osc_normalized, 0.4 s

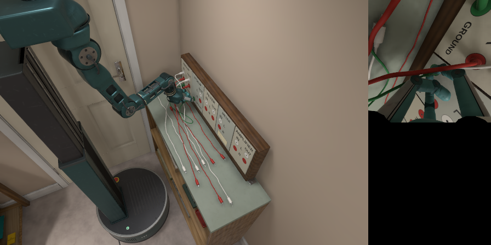R 537 142 932, 78 2 -63, 63 1 78, 21, tips 0 30 106, 10 6 150, -12 7 151. Base. Camera 151 -727 1864, 23 59 -77, 92 -39 -2

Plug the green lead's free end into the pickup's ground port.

[0.036, 0.003, -0.001, 0.000, 0.000, 0.000, 0.92, 0.000, 0.000, 0.000, 0.000, 0.000, 0.000, 0.000, 0.000, 0.000, 0.000, 0.000, 0.000]
